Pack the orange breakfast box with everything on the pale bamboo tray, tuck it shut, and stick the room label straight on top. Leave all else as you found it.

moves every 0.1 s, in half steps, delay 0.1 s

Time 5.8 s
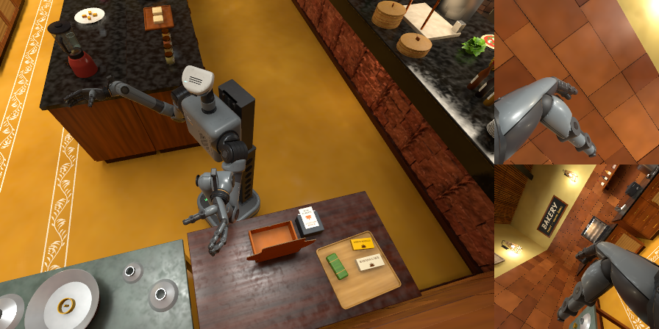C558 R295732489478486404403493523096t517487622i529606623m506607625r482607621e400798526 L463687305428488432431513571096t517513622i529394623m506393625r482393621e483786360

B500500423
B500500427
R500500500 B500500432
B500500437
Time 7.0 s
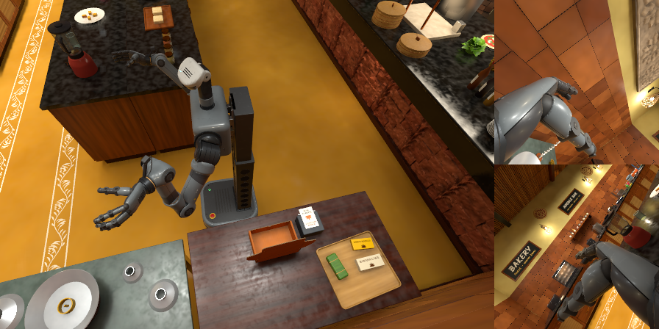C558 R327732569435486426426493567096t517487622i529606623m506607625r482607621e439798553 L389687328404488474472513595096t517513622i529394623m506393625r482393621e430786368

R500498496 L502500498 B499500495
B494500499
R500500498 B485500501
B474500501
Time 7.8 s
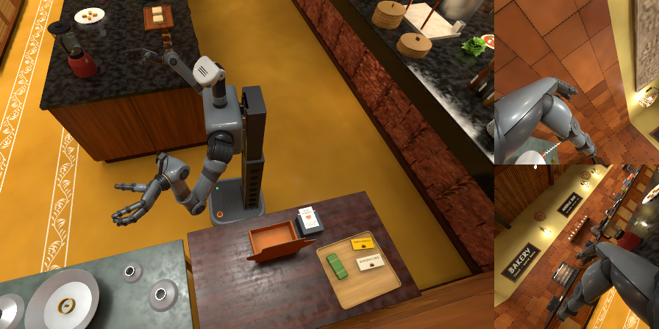C558 R346732573434486426427493567096t517487622i529606623m506607625r482607621e456798556 L405687331404488475474513596096t517513622i529394623m506393625r482393621e443786371

B435500500
B433500500
B433500500
B435500500
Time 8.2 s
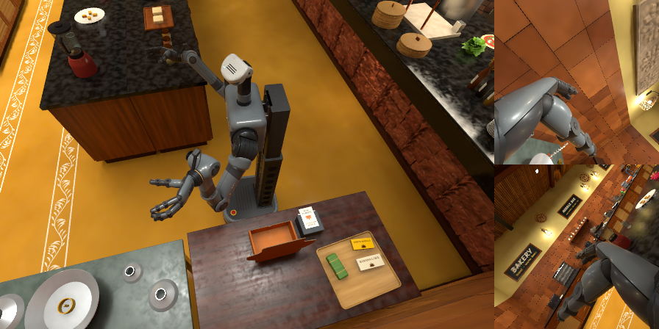C558 R375732578434486426427493568096t517487622i529606623m506607625r482607621e483798560 L433687336404488475474513596096t517513622i529394623m506393625r482393621e471786375

B437500500
B442500500
B450500500
B457500500
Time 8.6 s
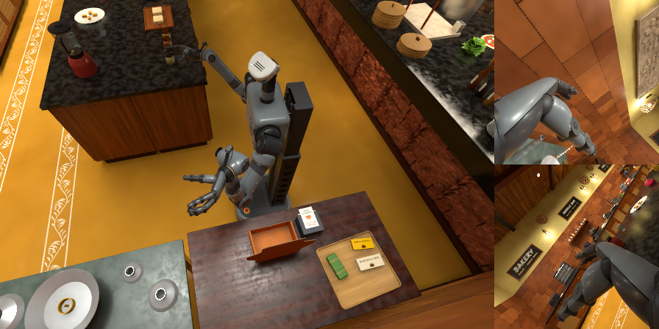C558 R401732582434485427427493568096t517487622i529606623m506607625r482607621e510798564 L460687340404488475474512596096t517513622i529394623m506393625r482393621e497786379

B466500500
B477500500
B489500500
B497500502
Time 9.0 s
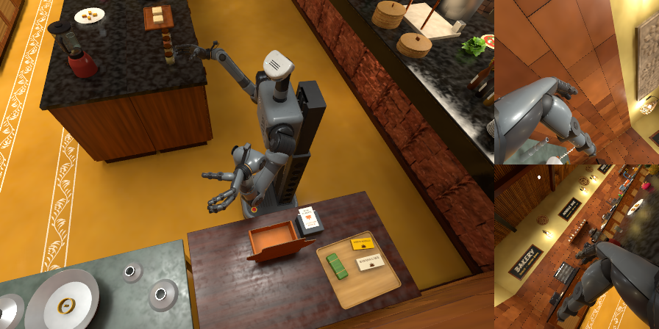C558 R414732584434485427427493568096t517487622i529606623m506607625r482607621e526798566 L473686342404488475474512596096t517513622i529394623m506393625r482393621e513786382

B500500507
B501500514
B501500522
R504496497 L508498499 B500500529
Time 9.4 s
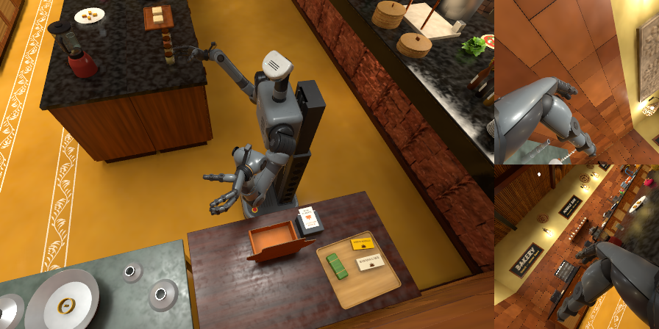C558 R410733580436486425425493566096t517487622i529606623m506607625r482607621e524798566 L475687339405488473471513595096t517513622i529394623m506393625r482393621e515786381

B500500536
R498500498 B500500542
L498502498 B500500547
B500500552
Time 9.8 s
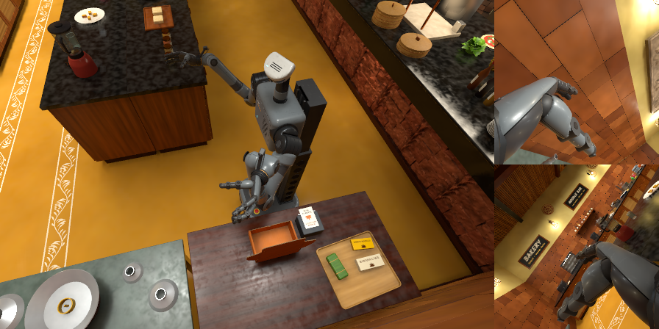C558 R400732562445486418418493557096t517487622i529606623m506607625r482607621e515798562 L492687331408488462461513591096t517513622i529394623m506393625r482393621e525786377

R502498498 B500500557
R502498498 B500500563
L504500499 B500500568
B500500572
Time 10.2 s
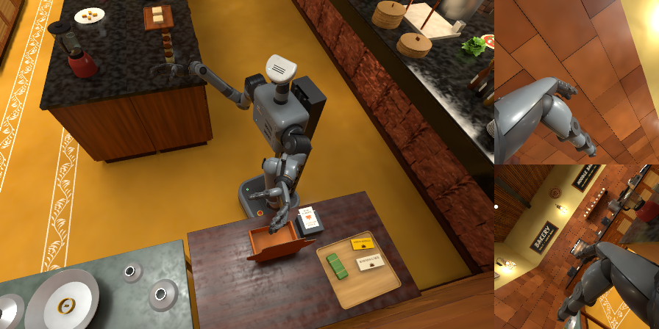C558 R388732533460486409409493541096t517487622i529606623m506607625r482607621e502798554 L519687322416488446445513583096t517513622i529394623m506393625r482393621e543786373

B500500576
R500500498 B500500579
B500500581
B500500583
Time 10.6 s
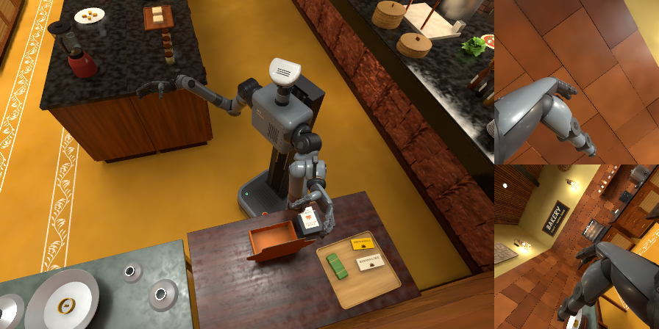C558 R379732488484486402402493517096t517487622i529606623m506607625r482607621e483798535 L561687318433488427426513566096t517513622i529394623m506393625r482393621e573786374

B500500586
B500500585
B500500586
B500500586
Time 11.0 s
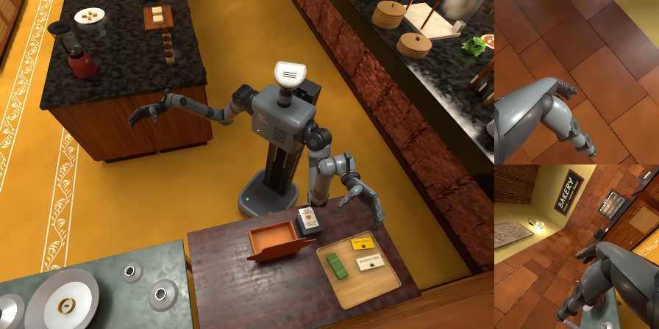C558 R383732443510486402401493491096t517487622i529606623m506607625r482607621e471798515 L601687324454488412412513545096t517513622i529394623m506393625r482393621e599786381

B500500586
B500500584
B500500582
B500500578
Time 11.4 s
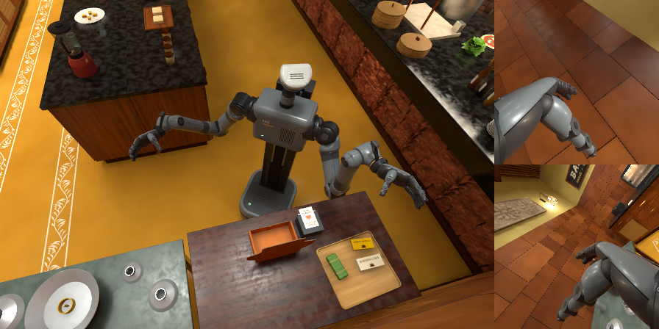C558 R397732401534486407406493467096t517487622i529606623m506607625r482607621e464798492 L639687340477488403403513521096t517513622i529394623m506393625r482393621e622786395

B500500574
B500500571
B500500568
R500500502 B500500563
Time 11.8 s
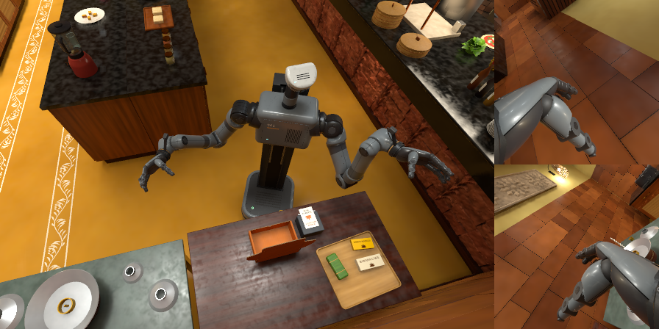C558 R415732372551486415414493450096t517487622i529606623m506607625r482607621e463798477 L663687358496488401401513503096t517513622i529394623m506393625r482393621e635786407

L500500500 B500500557
R498500502 B500500551
B500500546
L498498500 B500500539
